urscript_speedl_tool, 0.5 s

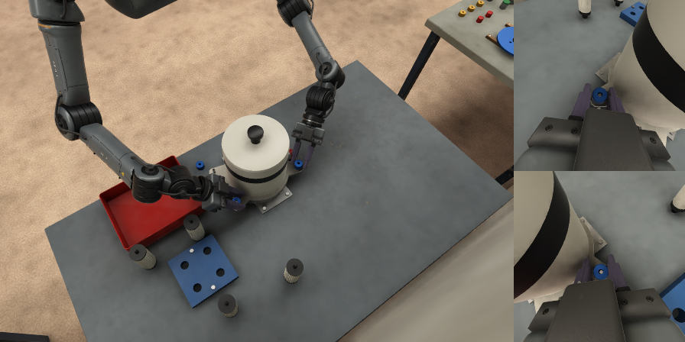R -60 921 401, 70 71 6, 8 0 -100, 31. L 128 921 532, -28 61 -74, -93 0 36, 31. Base. Camera 994, -1 88 48, 100 1 0

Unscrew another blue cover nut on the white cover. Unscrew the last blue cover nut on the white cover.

speedl(in_tool([-0.018, 0.001, -0.017, 0.00, 0.00, 0.00]), a=5) # right
rq_move(172) # right
speedl(in_tool([0.000, 0.000, 0.000, 0.00, 0.00, 0.00]), a=5) # left
rq_move(171) # left
set_base([0.000, 0.000, 0.000])
